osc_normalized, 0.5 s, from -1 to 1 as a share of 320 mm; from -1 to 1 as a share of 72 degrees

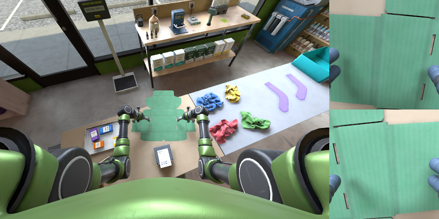R 497 -179 848, 16 0 -99, 0 -100 1, 109, tips 0 -64 146, 12 62 147, -12 63 147. L 496 200 848, 15 0 -99, 0 -100 0, 110, tips 0 64 146, 12 -62 147, -12 -63 147. Base. Head 0 60. Camera 99 0 1735, 50 0 -87, 0 -100 0

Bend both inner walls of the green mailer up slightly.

[-0.010, -0.065, -0.019, 0.031, 0.033, 0.000, -0.09, 0.000, 0.061, -0.012, 0.000, -0.060, -0.012, 0.000, -0.059, -0.009, -0.015, 0.066, -0.022, -0.027, 0.035, 0.000, -0.13, 0.000, -0.057, -0.006, 0.000, 0.060, -0.012, 0.000, 0.054, -0.005, 0.000, 0.000, 0.000, 0.000, 0.000]
